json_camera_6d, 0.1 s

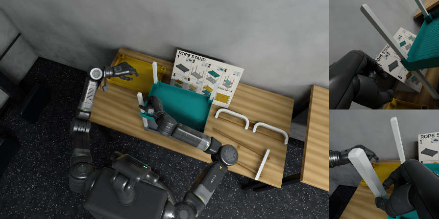R -112 -29 1174, -76 -1 65, 33 -87 37, 4, tips 16 32 124, 16 59 126, 7 45 63, -10 43 56, -22 41 51. L -174 -184 1325, 48 20 85, -82 45 36, 12, tips 15 -28 124, 15 -66 125, 6 -44 74, -10 -40 66, -22 -39 60. Base. Camera 1437, 0 -41 -91
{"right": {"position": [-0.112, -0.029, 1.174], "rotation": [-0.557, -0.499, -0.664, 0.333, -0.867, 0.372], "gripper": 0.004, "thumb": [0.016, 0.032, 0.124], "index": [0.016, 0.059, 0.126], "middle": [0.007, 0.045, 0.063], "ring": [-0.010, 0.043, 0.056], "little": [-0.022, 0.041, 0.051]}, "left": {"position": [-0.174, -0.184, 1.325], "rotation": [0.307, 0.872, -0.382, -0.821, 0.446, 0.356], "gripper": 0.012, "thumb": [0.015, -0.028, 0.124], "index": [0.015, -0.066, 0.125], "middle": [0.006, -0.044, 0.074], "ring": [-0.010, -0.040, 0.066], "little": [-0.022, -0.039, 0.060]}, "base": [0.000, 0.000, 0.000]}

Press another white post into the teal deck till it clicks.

{"right": {"position": [-0.111, -0.024, 1.186], "rotation": [-0.554, -0.498, -0.667, 0.332, -0.867, 0.372], "gripper": 0.000, "thumb": [0.017, 0.043, 0.121], "index": [0.017, 0.047, 0.122], "middle": [0.007, 0.044, 0.064], "ring": [-0.010, 0.043, 0.055], "little": [-0.021, 0.041, 0.052]}, "left": {"position": [-0.174, -0.184, 1.325], "rotation": [0.307, 0.872, -0.382, -0.821, 0.446, 0.357], "gripper": 0.012, "thumb": [0.015, -0.027, 0.124], "index": [0.015, -0.066, 0.125], "middle": [0.006, -0.043, 0.073], "ring": [-0.010, -0.040, 0.066], "little": [-0.021, -0.039, 0.060]}, "base": [0.000, 0.000, 0.000]}
